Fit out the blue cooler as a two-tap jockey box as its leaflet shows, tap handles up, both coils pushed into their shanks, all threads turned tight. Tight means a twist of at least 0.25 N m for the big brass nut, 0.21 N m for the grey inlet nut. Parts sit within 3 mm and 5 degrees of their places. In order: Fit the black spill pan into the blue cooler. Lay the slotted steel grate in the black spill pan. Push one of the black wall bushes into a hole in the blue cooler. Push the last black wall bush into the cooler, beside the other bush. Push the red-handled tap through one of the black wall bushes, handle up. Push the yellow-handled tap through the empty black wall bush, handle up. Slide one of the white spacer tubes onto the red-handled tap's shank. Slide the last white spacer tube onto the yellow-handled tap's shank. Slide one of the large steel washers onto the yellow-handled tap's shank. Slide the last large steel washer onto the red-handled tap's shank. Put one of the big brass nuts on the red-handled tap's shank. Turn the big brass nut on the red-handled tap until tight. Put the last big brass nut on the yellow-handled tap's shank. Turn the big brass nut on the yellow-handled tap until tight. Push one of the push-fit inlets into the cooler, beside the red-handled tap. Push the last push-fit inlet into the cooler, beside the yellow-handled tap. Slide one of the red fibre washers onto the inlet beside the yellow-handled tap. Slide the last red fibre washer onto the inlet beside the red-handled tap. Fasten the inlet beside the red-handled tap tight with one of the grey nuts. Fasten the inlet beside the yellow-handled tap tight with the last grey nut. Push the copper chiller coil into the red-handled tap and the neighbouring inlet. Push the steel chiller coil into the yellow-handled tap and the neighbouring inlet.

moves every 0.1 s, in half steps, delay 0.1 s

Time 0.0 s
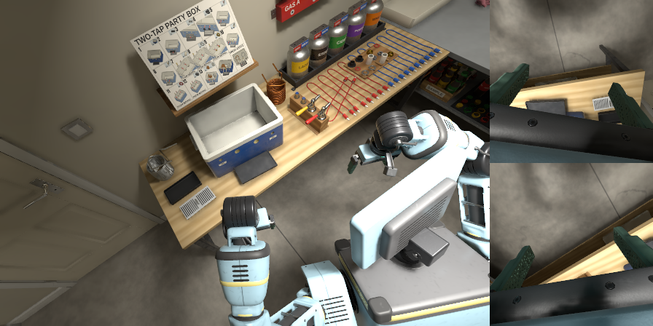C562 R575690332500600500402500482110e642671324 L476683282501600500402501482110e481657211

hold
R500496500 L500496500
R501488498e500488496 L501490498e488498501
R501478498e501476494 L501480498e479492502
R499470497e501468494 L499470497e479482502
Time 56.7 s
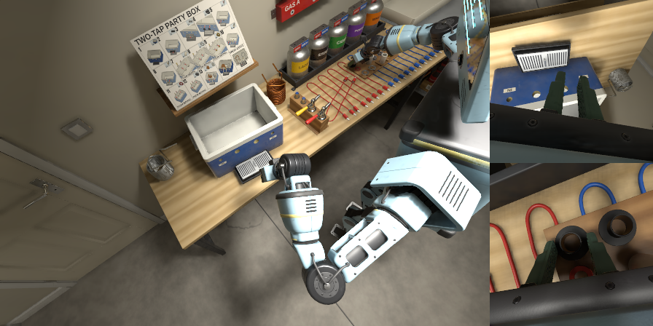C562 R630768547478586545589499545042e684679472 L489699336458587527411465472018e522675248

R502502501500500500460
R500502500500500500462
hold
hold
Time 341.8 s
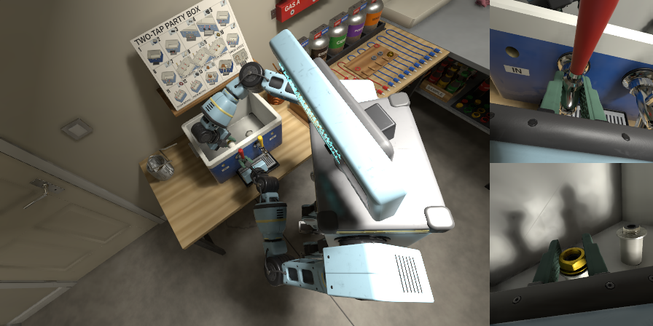C562 R447738402542587526574450546030e484657421 L462730376450535579585502553023e495726256

hold
hold
R499502502497502501500
R496504500487500518500
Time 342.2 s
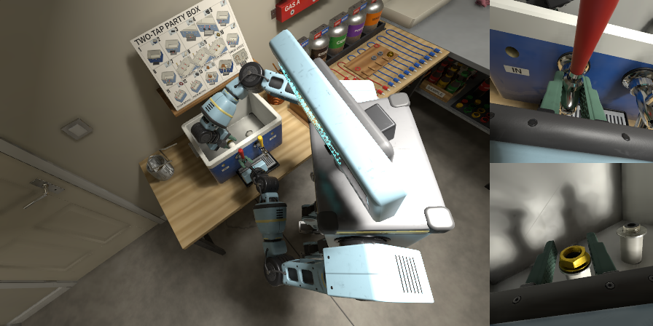C562 R446738402541588524575453546042e485657421 L462730376450535579585502553023e494726256

R493506497475500541500
R489504495464500559500
R487504494459500565500
R484502491458500567500e607510588
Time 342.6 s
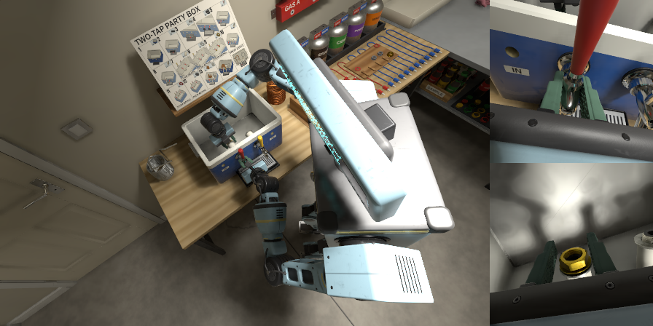C562 R444739400499600500585501552042e500656438 L462730376450535579585502553023e494726256

R484500491458500567500e610520577
R486496492461498561500e602526560
R492494494465498552460
R495496496480500530460
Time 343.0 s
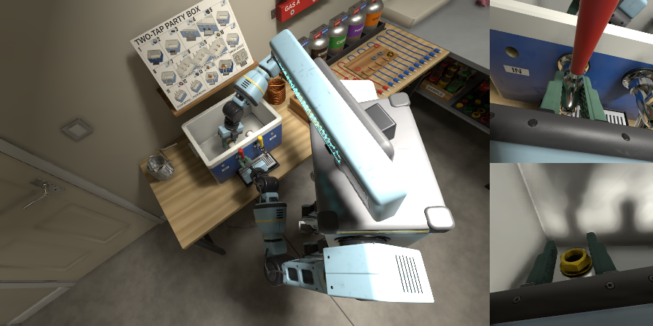C562 R442738399460588475575548546031e521660451 L462730376450535579585502553023e494726256

R498500499492500512465
hold
R498500499502500496500
R502504501514500478500
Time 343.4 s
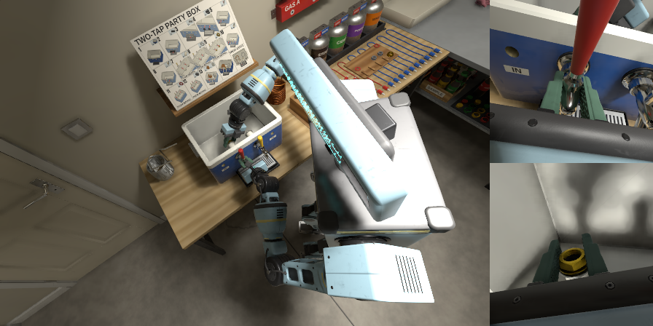C562 R442738399458587474574549546030e524661452 L462730376450535579585502553023e495726256

R505506504525500459500
R508506506535502443500
R512504508541502435500e387470429
R514502508545502430500e382474411
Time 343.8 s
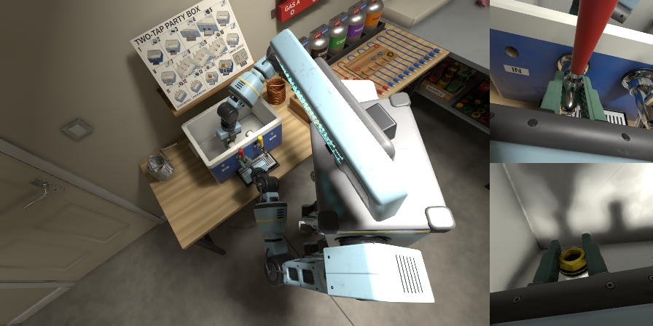C562 R444739400501600500585499553030e506656442 L462730376450535579585502553023e495727256

R512498508544502432500e390490399
R510496507539502439500e407504400
R509494504534502450500
R505496502520502470500
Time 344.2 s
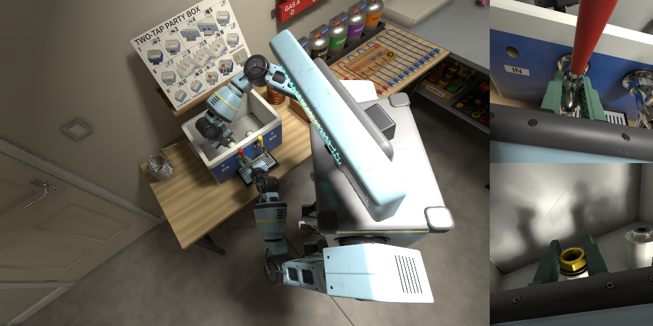C562 R447738402541587526574451547030e486656423 L462730376450535579585502553023e495727256

R501498498507502490512
hold
hold
hold
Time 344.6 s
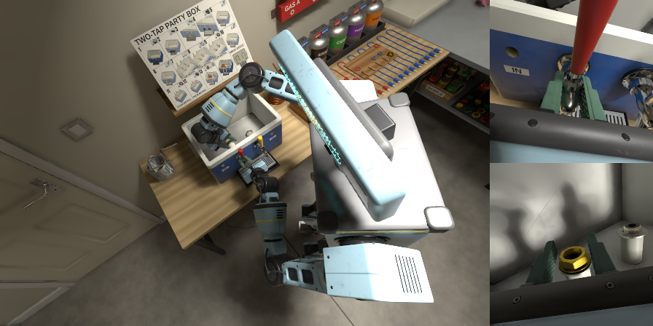C562 R447738401543587526574450546042e484657420 L462730376450535579585502553023e494726256

R499500502498500504500
R496502500486500520500
R492504498475500541500
R489506495465500557500
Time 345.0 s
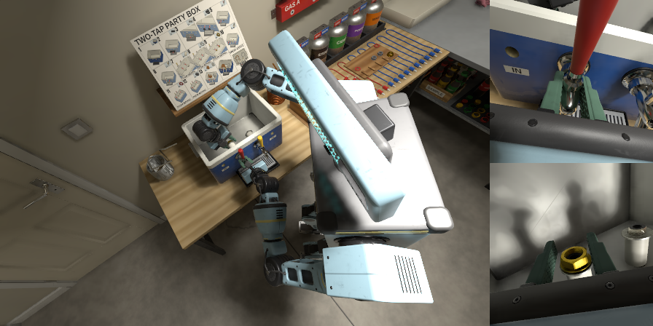C562 R446739401529594518580466550042e490655428 L462730376450535580585502552023e494726256

R488504492459500565500e597498595
R486502492456500568500e607510588
R484498491457500566500
R486496492461500561500
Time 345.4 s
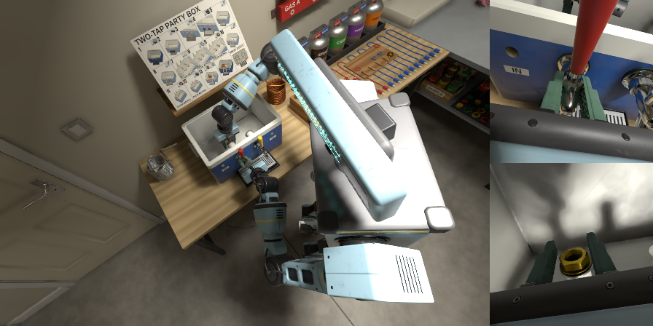C562 R443739399481597488583522551042e512657446 L462730376450535579585502553023e494726256

R490494493467500553460
R495496498481500531460
R498500499493500510460
R498500499
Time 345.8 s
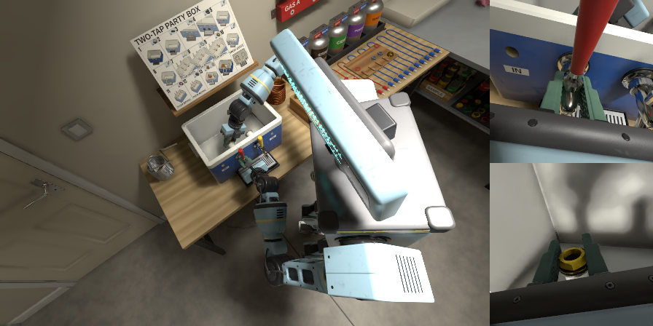C562 R442738398458587474574549545030e524661452 L462730376450535579585502553023e495726256

R498500499502500496500
R501504503512500479500
R506506505525500459500
R509506509535500443500
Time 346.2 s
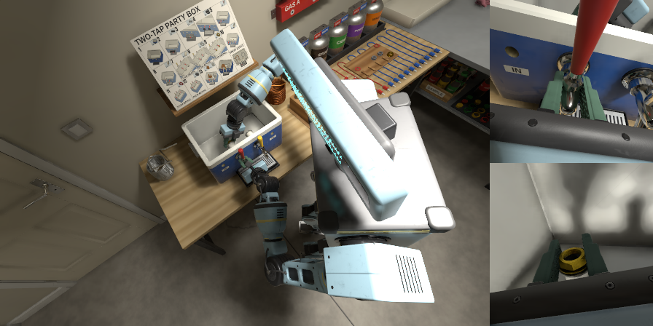C562 R443739399477596485582528551030e517659449 L462730376450535579585502553023e495726256

R511504509541502435500e387468429
R511500509544502432500e382472411
R511498509544502432500e388488398
R510496507539502439500
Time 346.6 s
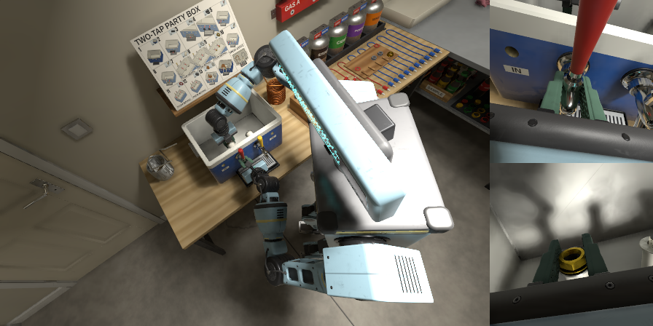C562 R446739401520597512582477552030e494654432 L462730376450535579585502553023e495727256

R508494506532502449500
R505496502519502469500
R500498500508502488512
hold
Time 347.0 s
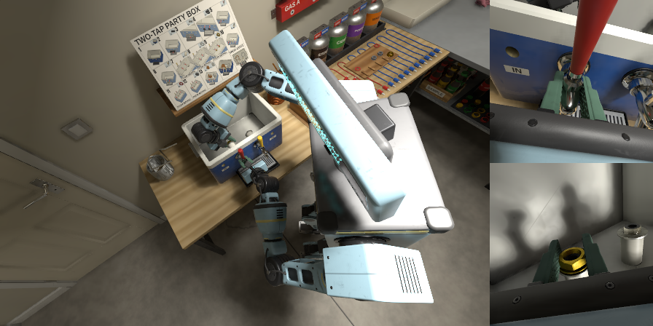C562 R447738402542587526573450546034e484657420 L462730376450535579585502553023e494726256

hold
hold
R500500500498500504500
R496502498486500520500
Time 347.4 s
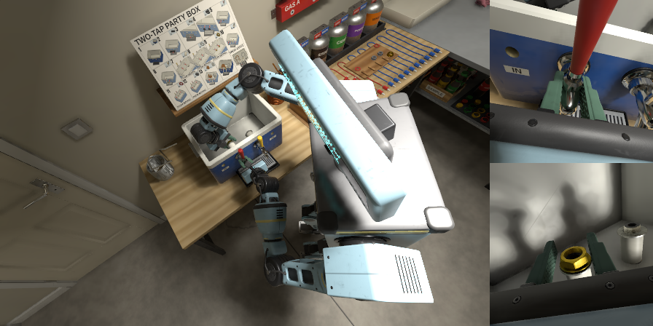C562 R447738401542587526574451546042e484657420 L462730376450535579585502552023e494726256

R492504498475500541500
R490506498465500557500e581484592
R488504492459500565500e597496595
R484500491456500568500e610512592
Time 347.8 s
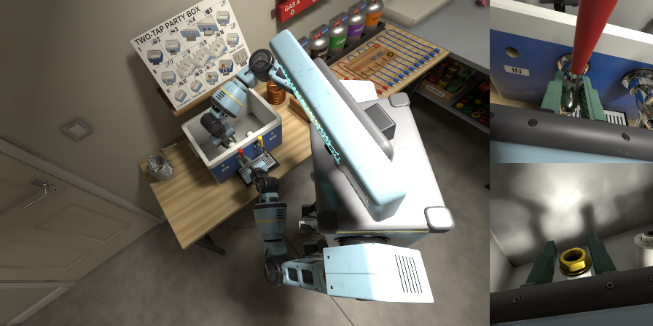C562 R444739400499600500585501553042e500654438 L462730376450535579585502553023e494726256

R484498491457500566500
R488496492461500561500
R490496493467500553460
R493498497481500533460
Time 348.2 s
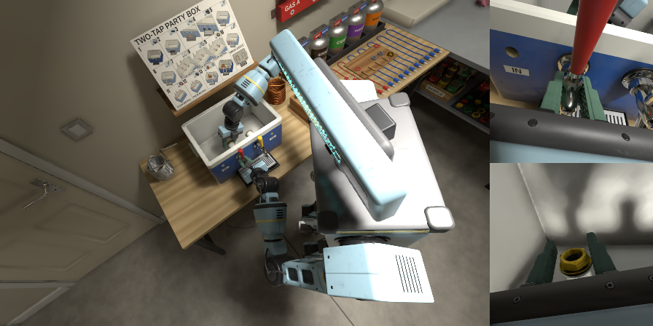C562 R442738398462589477576545547042e521660451 L462730376450535579585502553023e494726256

R498500499492500512460
R498500499499500502469
R500500500502500496500
R504502502513500477500
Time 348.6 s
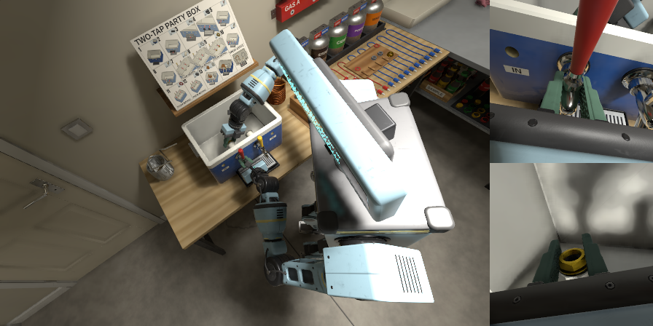C562 R442738398458587474574549546030e524661452 L462730376450535579585502553023e495726256

R506504505526500457500
R510504507535500443500e403466447
R512502508541502435500
R514500508542502431500
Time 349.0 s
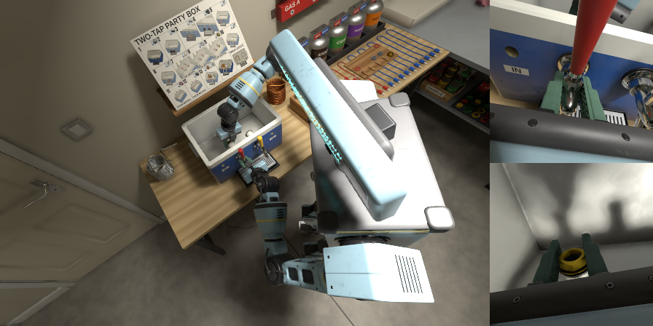C562 R444739400494600497585507553030e506655442 L462730376450535579585502553023e495727256

R512498508542502431500
R513494506540502437500
R509492504532502449500
R504494500519502469500
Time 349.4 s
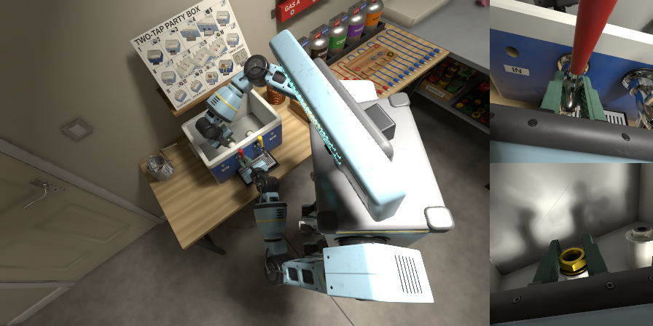C562 R447738402541588526574452546030e486656423 L462730376450535579585502553023e495726256

hold
R499498497
hold
R500500500500500500500
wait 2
